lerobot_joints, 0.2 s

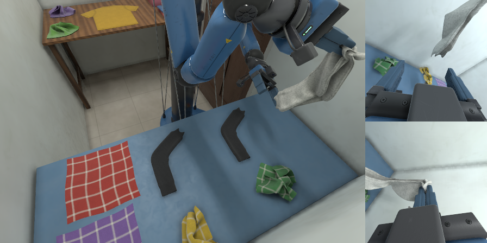R joints 11 20 133 60 -98 -114, 528 -110 1266, 54 77 -35, 20 28 94, 5. L joints -35 -24 112 -159 -1 -165, 429 -29 1003, 82 -57 -2, -45 -67 59, 93. Torso joints 739. Base. Camera 612 -556 1444, -48 37 -79, 58 81 2
{"right_j1.pos": 11.4, "right_j2.pos": 20.2, "right_j3.pos": 133.3, "right_j4.pos": 60.4, "right_j5.pos": -98.2, "right_j6.pos": -114.4, "right_grip.pos": 6, "left_j1.pos": -35.2, "left_j2.pos": -23.8, "left_j3.pos": 111.6, "left_j4.pos": -159.2, "left_j5.pos": -1.1, "left_j6.pos": -165.0, "left_grip.pos": 99, "t1.pos": 739.3, "forward.pos": 0.0, "left.pos": 0.0, "turn_left.pos": 0.0}

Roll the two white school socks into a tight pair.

{"right_j1.pos": 11.4, "right_j2.pos": 20.2, "right_j3.pos": 133.3, "right_j4.pos": 60.5, "right_j5.pos": -98.1, "right_j6.pos": -114.5, "right_grip.pos": 0, "left_j1.pos": -33.6, "left_j2.pos": -21.9, "left_j3.pos": 116.1, "left_j4.pos": -159.6, "left_j5.pos": 9.8, "left_j6.pos": -165.3, "left_grip.pos": 99, "t1.pos": 739.4, "forward.pos": 0.1, "left.pos": 0.0, "turn_left.pos": 0.0}
